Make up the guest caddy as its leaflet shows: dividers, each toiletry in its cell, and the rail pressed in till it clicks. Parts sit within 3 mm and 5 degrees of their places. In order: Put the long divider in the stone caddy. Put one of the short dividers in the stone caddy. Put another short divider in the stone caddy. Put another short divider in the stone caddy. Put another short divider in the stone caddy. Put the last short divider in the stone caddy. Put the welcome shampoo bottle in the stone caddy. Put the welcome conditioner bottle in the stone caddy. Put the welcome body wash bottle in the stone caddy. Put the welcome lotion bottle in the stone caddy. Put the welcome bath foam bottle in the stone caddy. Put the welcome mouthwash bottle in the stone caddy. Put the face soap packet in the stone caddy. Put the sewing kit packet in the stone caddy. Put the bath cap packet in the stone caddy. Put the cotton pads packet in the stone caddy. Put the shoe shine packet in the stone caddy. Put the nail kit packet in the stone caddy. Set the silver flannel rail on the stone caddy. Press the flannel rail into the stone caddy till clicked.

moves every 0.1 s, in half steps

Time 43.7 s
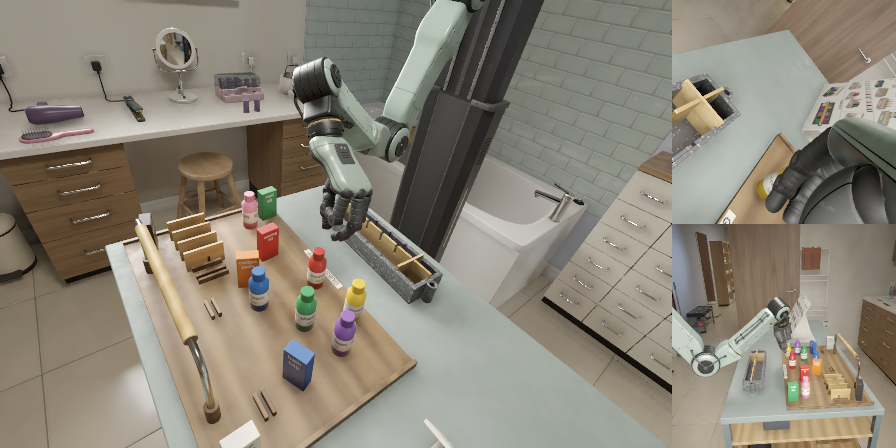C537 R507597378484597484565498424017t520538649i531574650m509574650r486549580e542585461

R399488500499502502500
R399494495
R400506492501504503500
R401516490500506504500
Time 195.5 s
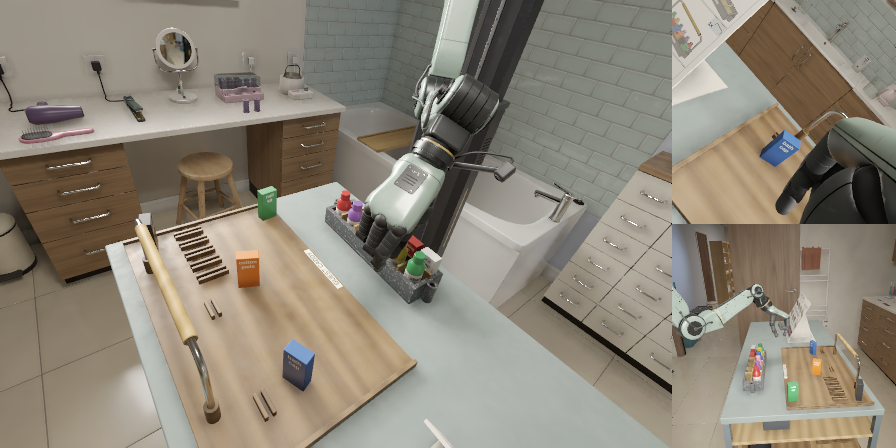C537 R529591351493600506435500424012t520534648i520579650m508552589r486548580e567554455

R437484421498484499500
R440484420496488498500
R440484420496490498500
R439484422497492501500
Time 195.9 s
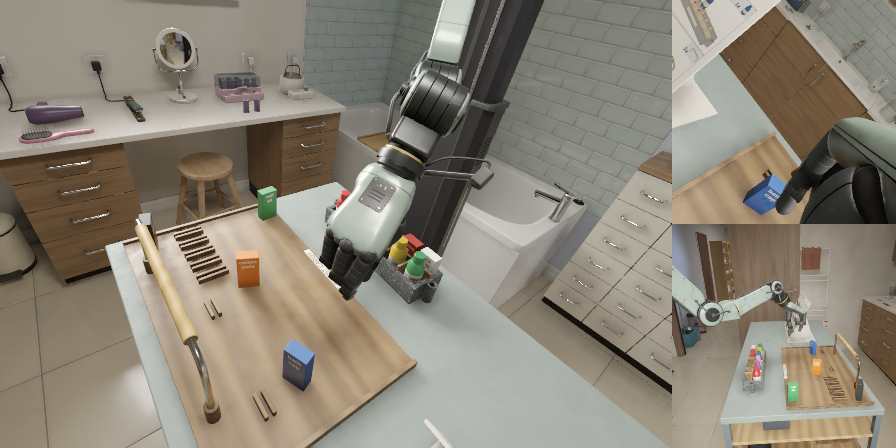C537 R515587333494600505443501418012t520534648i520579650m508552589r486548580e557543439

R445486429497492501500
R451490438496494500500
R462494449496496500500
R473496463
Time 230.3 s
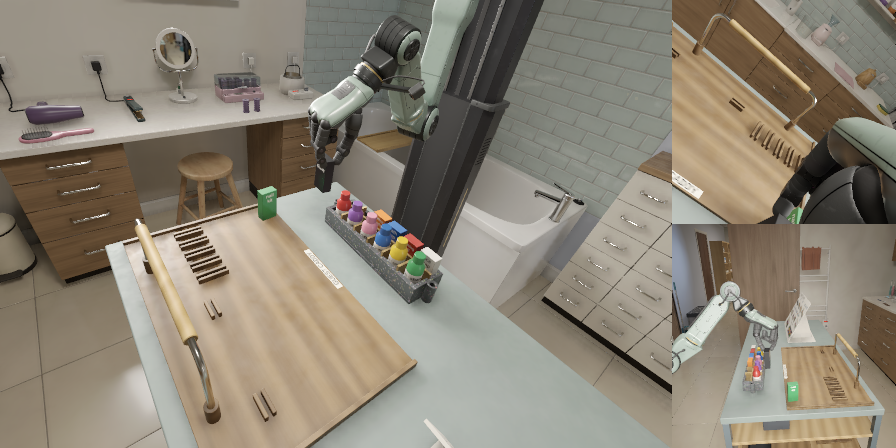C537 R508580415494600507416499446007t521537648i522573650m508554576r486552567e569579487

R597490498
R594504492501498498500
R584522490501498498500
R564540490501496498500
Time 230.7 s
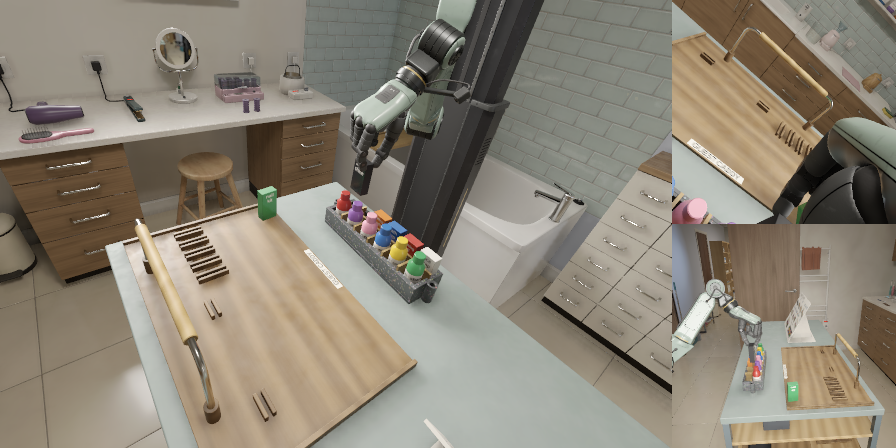C537 R527580415494600507417499444007t521537648i522573650m508554576r486552567e575580493

R542550491
R520550494t500510498i501491498
R505538498
R501518498
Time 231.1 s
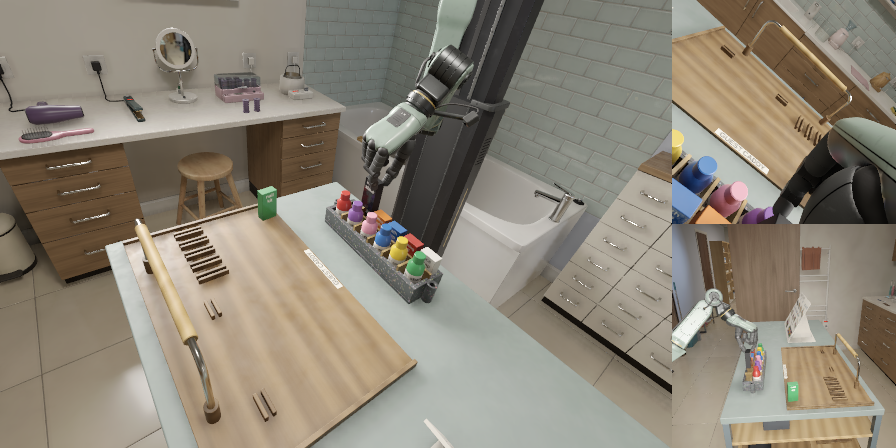C537 R535590413494600508418500443007t520537648i522573650m508554576r486552567e577580500

hold
hold
hold
R497502507494500495500
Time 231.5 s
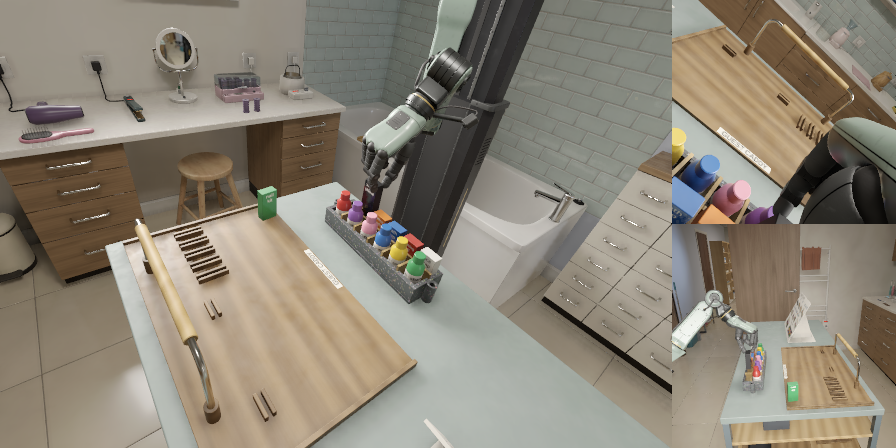C537 R535591413495600507418500443007t520537649i522574651m508554576r486552567e577580500

R494504513484502491500
R493504516481502489500
R493506516483502490500
R493510510488502492500
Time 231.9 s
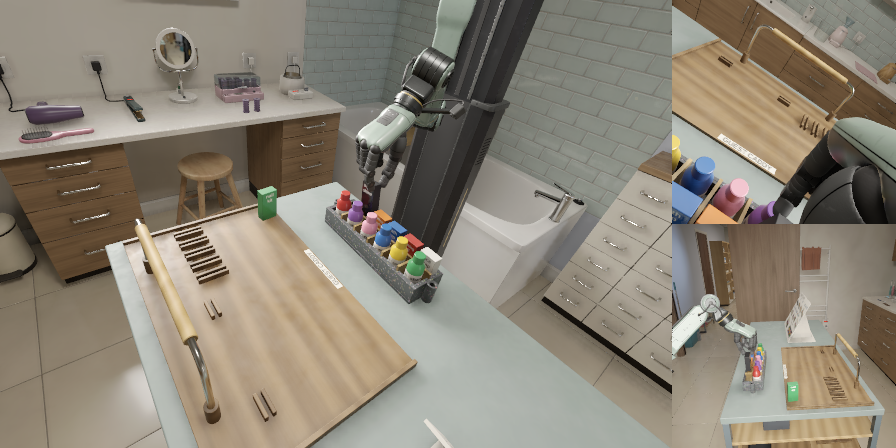C537 R533592416503600494417500444007t520537649i522574651m508554576r486552567e580579508

R495512506492500494500
R492508507
R488504508499500502500
R495508502505502504500
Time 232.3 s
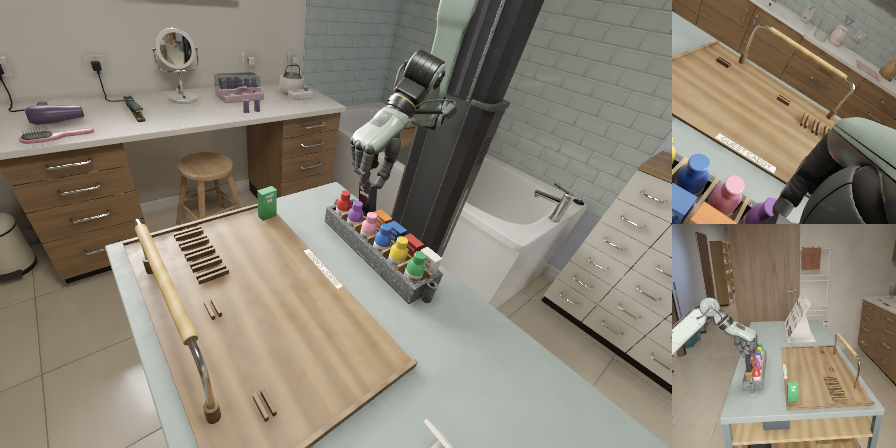C537 R531594417505600492417499444007t520537649i522574651m508554576r486552567e582579512

R504514491510500507500
R514524480520500514500
R521534474525500518500
R517540482517500512500
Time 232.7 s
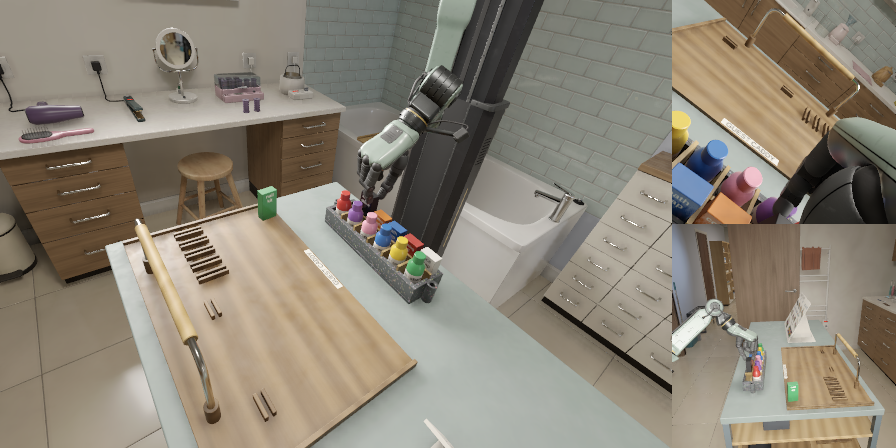C537 R534601414494600506417499444007t520537649i522574651m508554576r486552567e579580507

R507542494
R501532503
R500518504
R500508500
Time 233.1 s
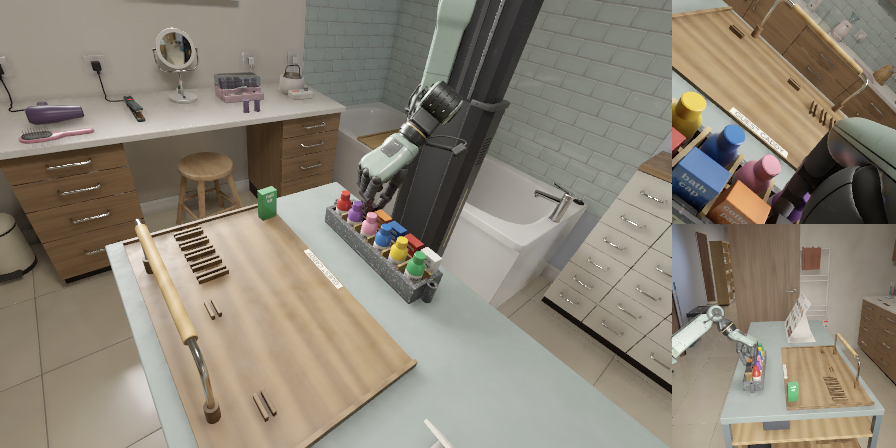C537 R535607414494600507417499444007t520537649i522574651m508554576r486552567e579579509

hold
hold
hold
hold
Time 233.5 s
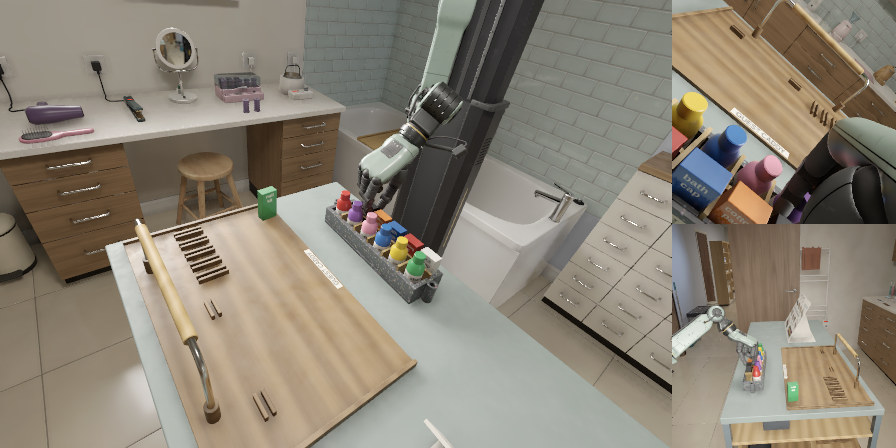C537 R535607413494600507417499444007t520537649i522574651m508554576r486552567e579579509

hold
R499500502
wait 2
Rt501507498i501492498
Rt500502499i500497499
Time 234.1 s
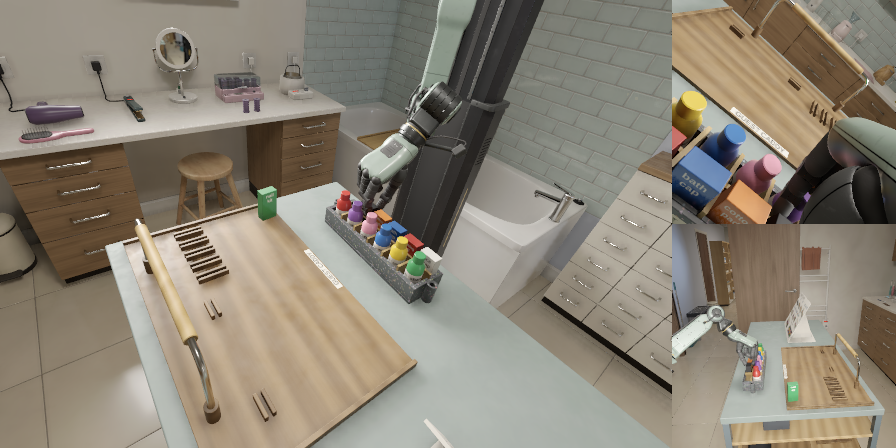C537 R535607414494600507417499444007t520537649i522574651m508554576r486552567e579579509

Rt500499500i500501500
hold
Ri500501500
Rt500499500i500501500
Rt500497500i499503500
hold
Ri499503500m500500502r500499502
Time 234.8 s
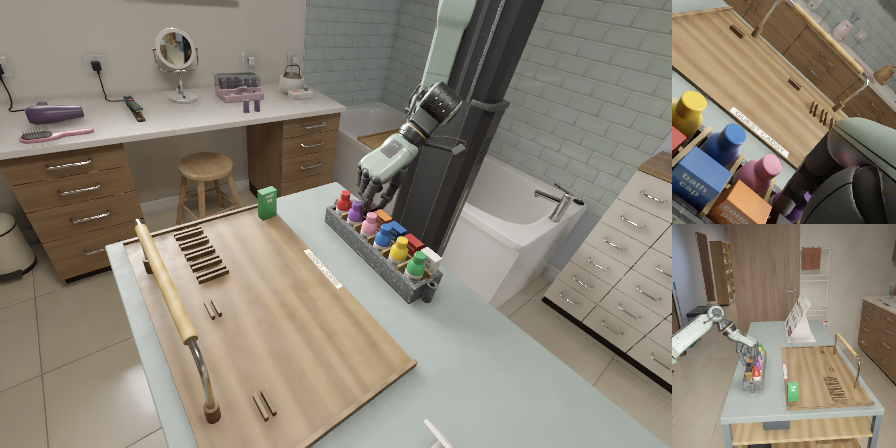C537 R535607414494600507417499444013t519533649i521577651m508554576r486552567e579579509

Rt500501500m500497505r500497507
Rt500501500i500500499m500499508r500497508
Rm500500506r500498507
Rm500500504r500500505
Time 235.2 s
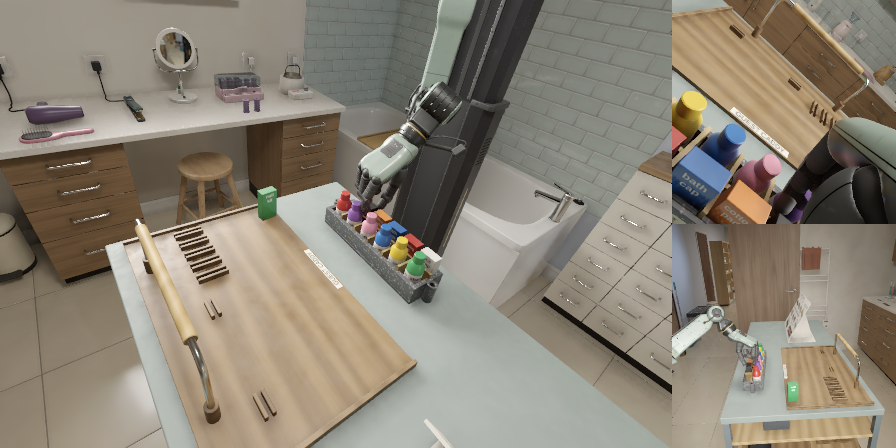C537 R535607414494600507417499444012t520534649i521578650m508552583r487548575e579579509

Rm500500503r500500504
R502500501
Rm500500503r500500502
hold
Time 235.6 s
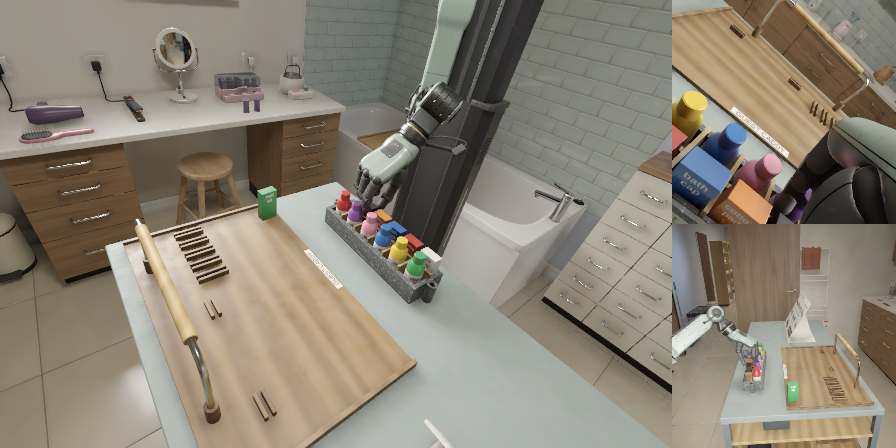C537 R535607414494600507417499444012t520534649i521578650m508552587r487548579e579579509

Rm499500503
R500490500e500490500
R500474500m500501502e500474500
R500460500m500501501e500462500
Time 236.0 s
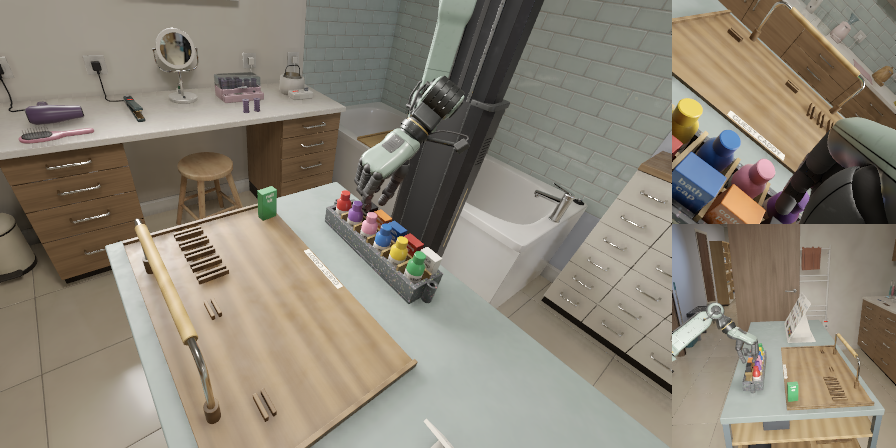C537 R535604414494600507417499444012t520534649i521578650m508552589r487549580e579577509

R500458500e500458500
R500462500e499458502
R500474500e501470503
hold
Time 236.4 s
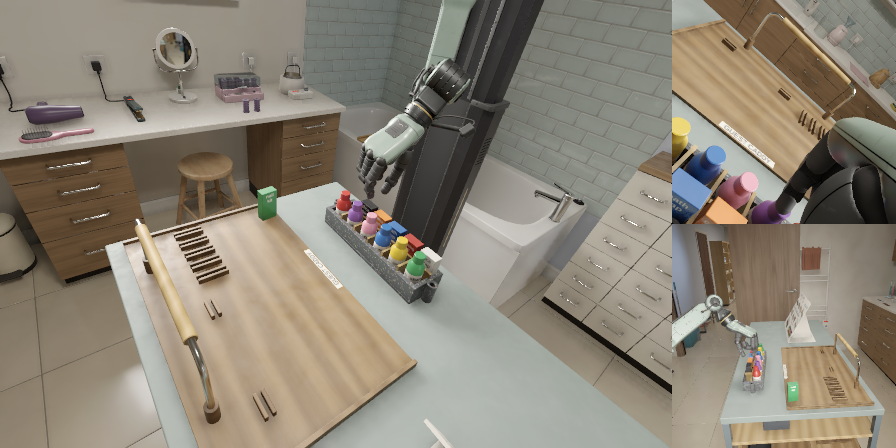C537 R535596414494600507417499444013t520534649i521578650m508552590r487549580e579568509

hold
hold
hold
R497480501502492501500
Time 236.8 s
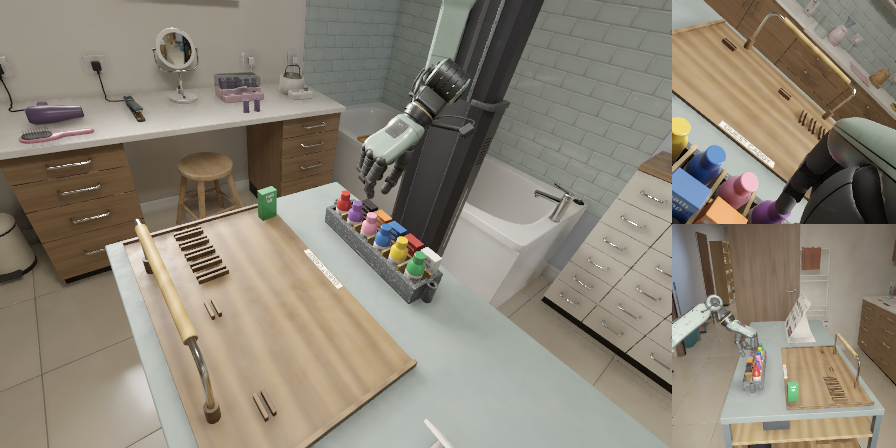C537 R535595414494600507418499443013t520534649i521578650m508552590r487549580e579568509

R493460501502484501500
R484456501502478501500
R476460504501476503500
R468470507501474503500
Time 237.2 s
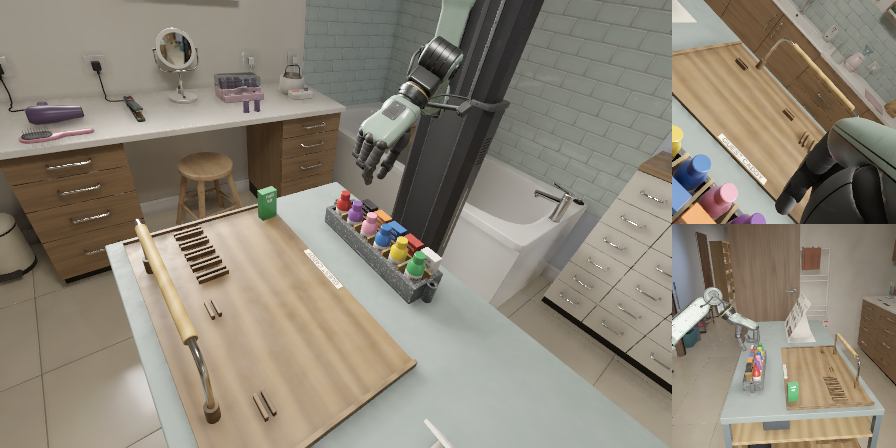C537 R531586415491599507429499430013t520534649i521578650m508552590r487549580e579568507

R461480509502472501500
R455488508501470503500
R452496509503466503500
R454502510503464503500
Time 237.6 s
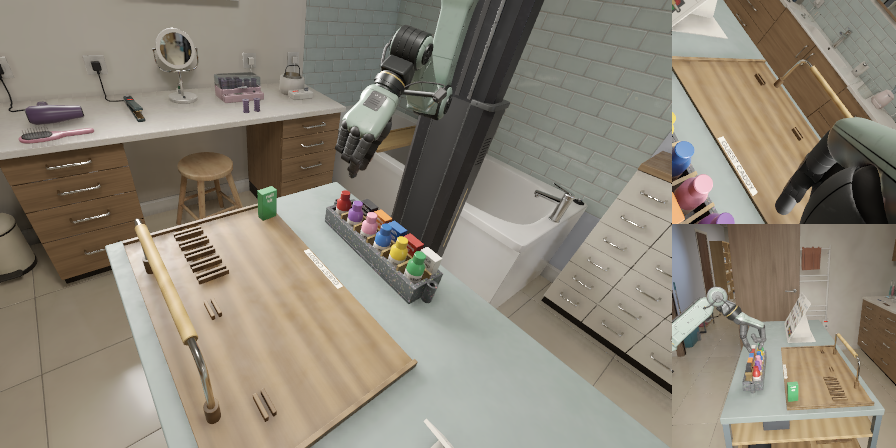C537 R522584416488599507445499416013t520534649i521578650m508552590r487549580e580569505

R454504510500464504500
R454504510500464504500
R456502510502464505500
R456502509502464505500
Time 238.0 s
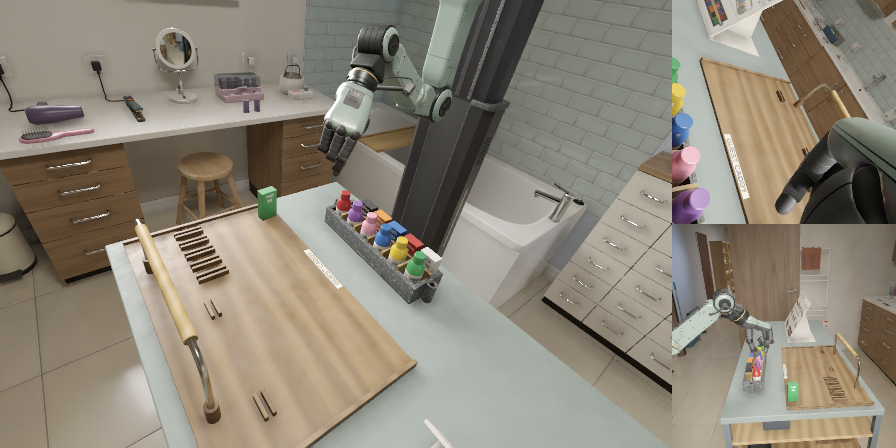C537 R510585419483599503475498403013t520534649i521578650m508552590r487549580e578569501

R456502509501466503500
R456502510501466503500
R454502510500464504500
R454500510500464504500
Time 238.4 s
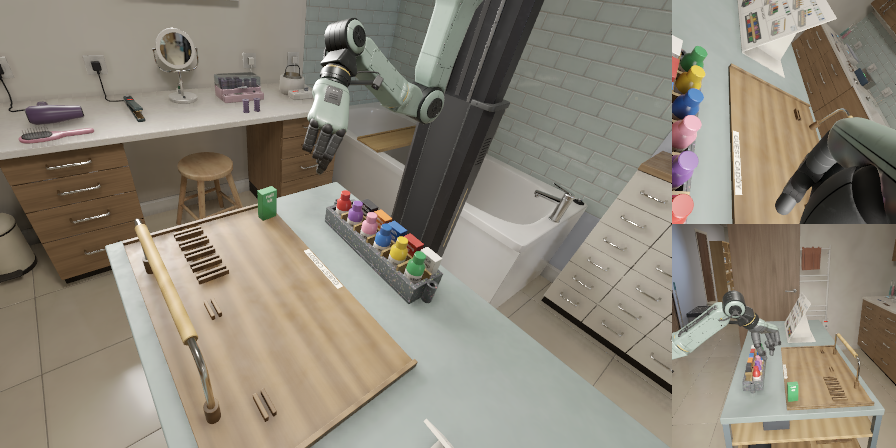C537 R501585420480598498499498400013t520534649i521578650m508552590r487549580e570568495

R454500510500464504500
R452500509501464503500
R452502509501464503500
R449506510500464504500
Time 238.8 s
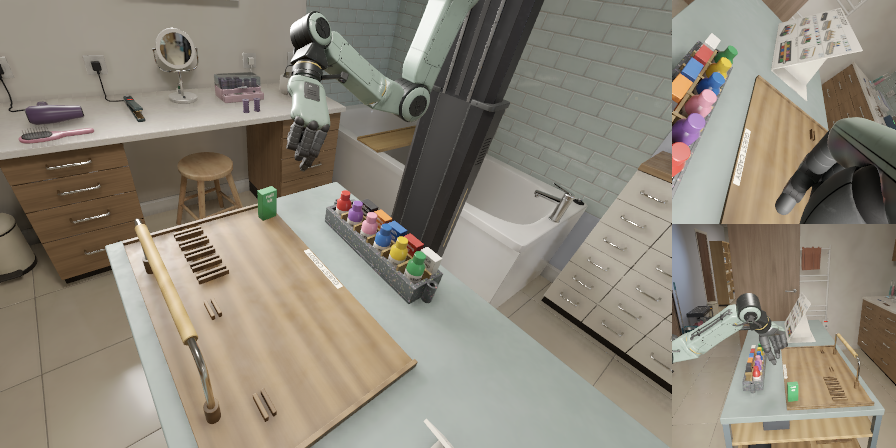C537 R489586422479597491531499405013t520534649i521578650m508552590r487549580e558566490

R448510512500466504500
R448516512500466504500
R454526510500468504500
R462538507498470504500
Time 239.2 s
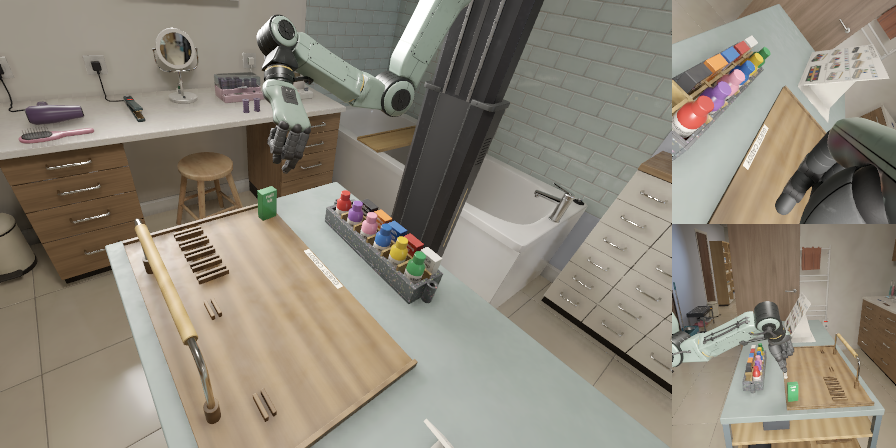C537 R478591424478596485555499416013t520534649i521578650m508552590r487549580e546563487

R469546506499474502500
R480544504499478502500
R492538503499484502500
R499522502501492503500
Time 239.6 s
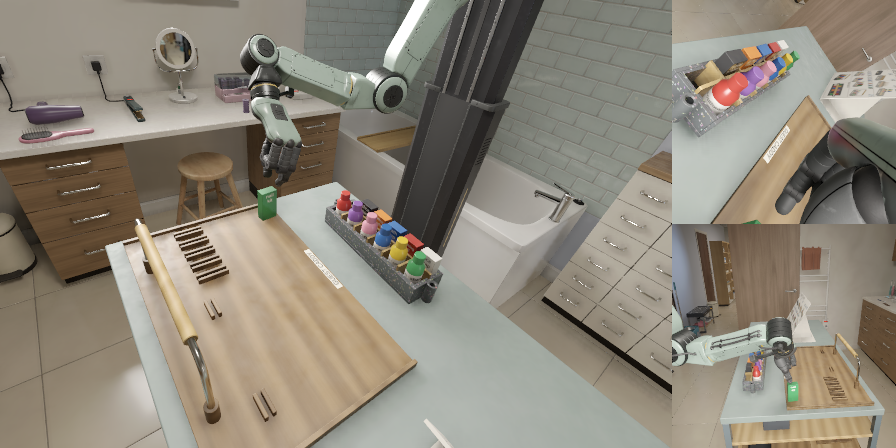C537 R474599425480596481566499425013t520534649i521578650m508552590r487549580e540561485

R500506500
hold
hold
hold
R500512500t500498500i499502500
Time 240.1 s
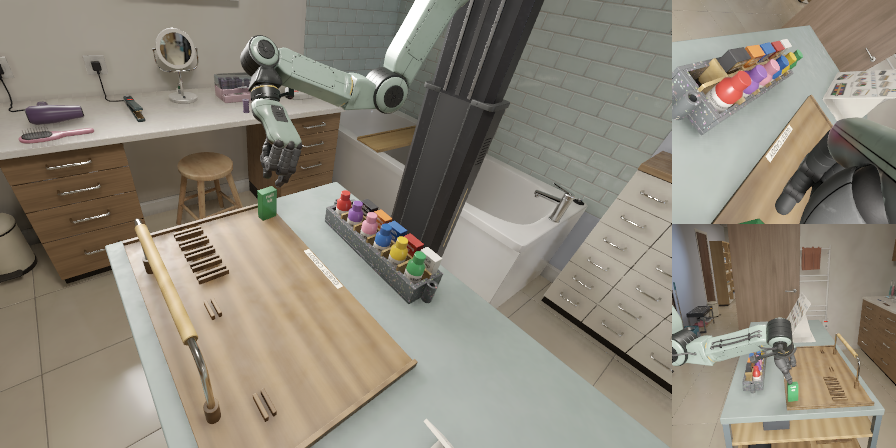C537 R474600425479596482567500426013t520534649i521578650m508552590r487549580e540561485

R499526502t500496500i499504500
R502530501
R500526500
R500518500
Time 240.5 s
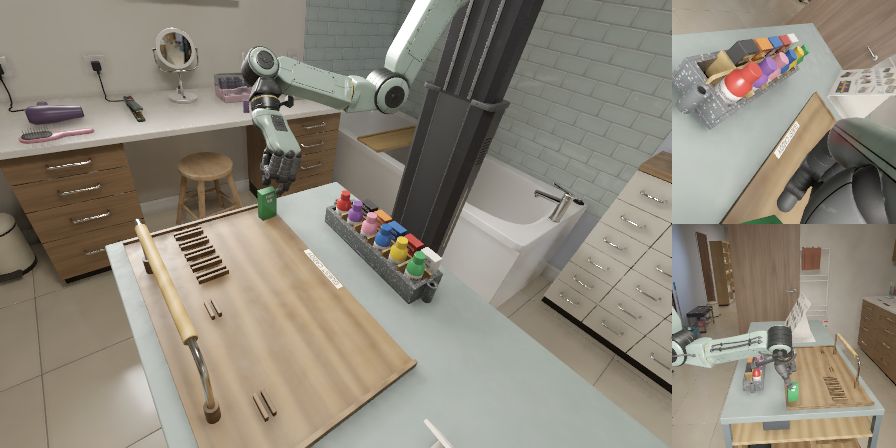C537 R474606425480596482567500426018t519530649i520582650m508553590r487549580e541561486

R500512500
hold
hold
hold
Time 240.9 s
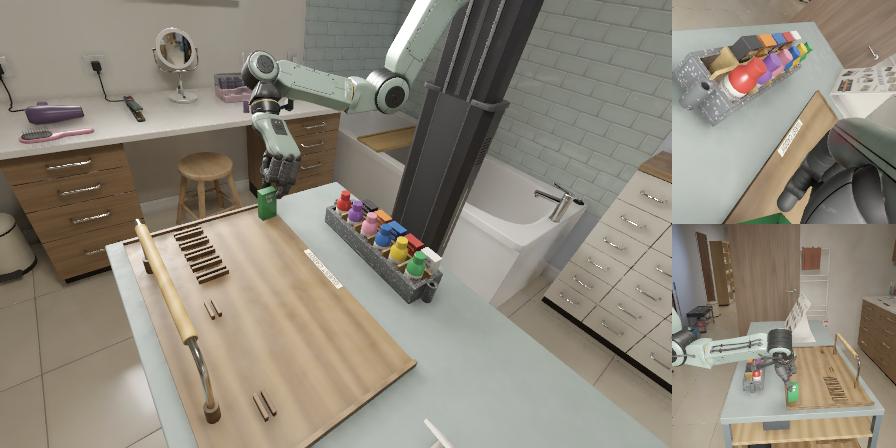C537 R474607425479596482567500426018t519530649i520582650m508553590r487549580e541561486

hold
Rt500503500i500499500
Rt500506500i500496500
hold
Rt500505500i500496500
Rt500504500i501496500
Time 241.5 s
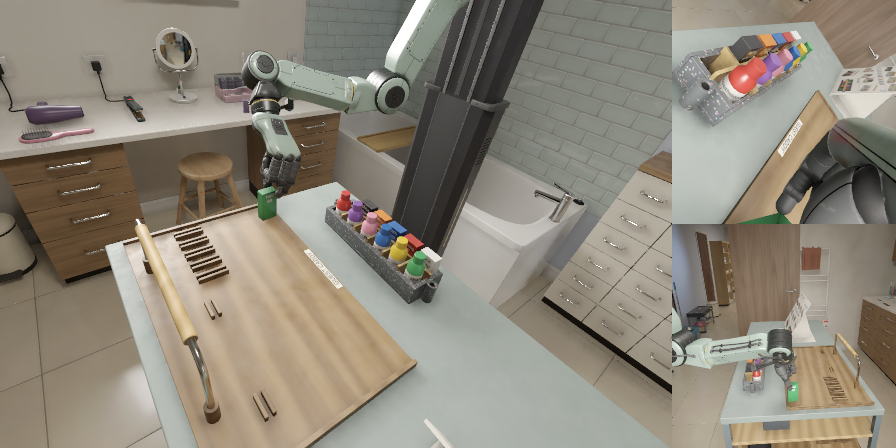C537 R474607425479596482567500426011t520535649i520579650m508553590r487549580e541561486

Rt500504500i501496500
Rt500504500i501496500
Rt500502499i500498499
Rt500505498i500495498m500500497r500500498
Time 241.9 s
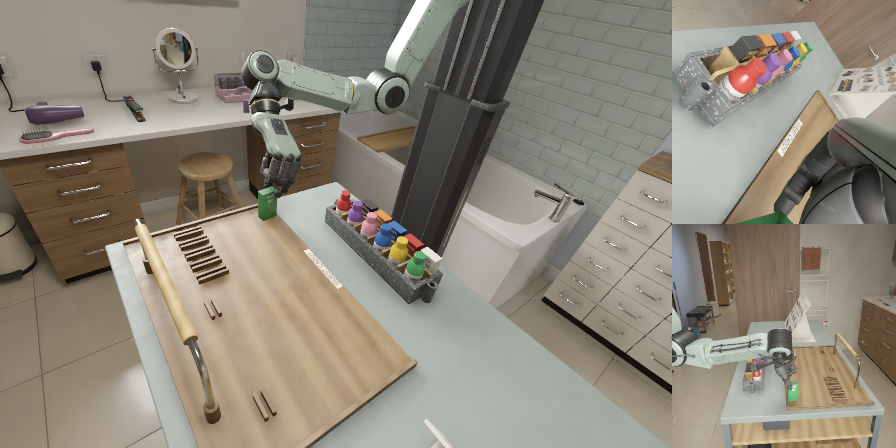C537 R474607425479596482567500426007t519538649i521576650m508553590r487549580e541561486

Rt501509497i501491497m500499496r500500496
Rm500500496
Rm500500496r500500496
Rt501509498m500500496r500500497
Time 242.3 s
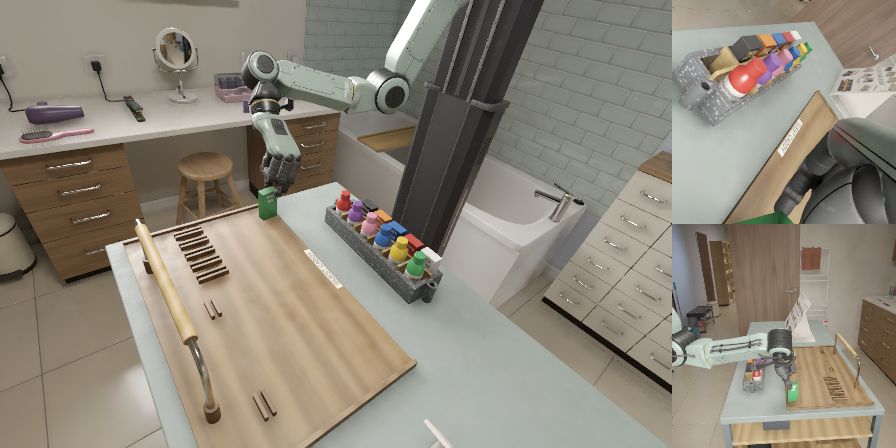C537 R474607425479596482567500426006t519539648i521575649m508553585r487549575e541561486

Rm500500496r500500497
Rm500500496r500501497
R500496500500502500500
R502478501498506499500m500500496r500501497
